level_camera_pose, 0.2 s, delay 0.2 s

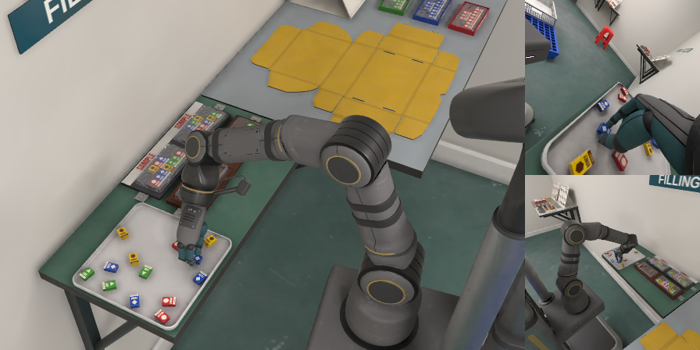R -121 1012 758, 0 100 0, -37 0 -93, 5, tips 13 25 104, 14 50 106, 5 37 57. Base. Camera 1829, 1 72 69, 100 -1 0
R470753439500600500463500407005t500500500i500500500m500500500 B500500500

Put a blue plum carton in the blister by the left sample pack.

R470749440500600500460500408000t501507498i501494498m500500499
